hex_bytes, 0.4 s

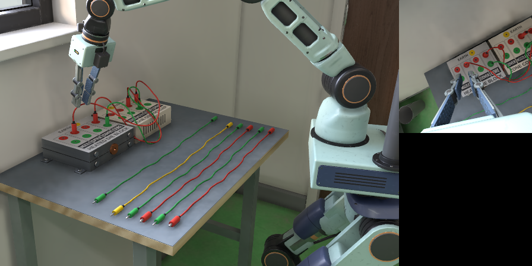R -299 461 1258, -27 94 22, 66 2 75, 21. Base. Camera 640, 1 40 92, 100 -3 0

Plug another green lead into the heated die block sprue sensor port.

6527457478F85CAA60D99800800800
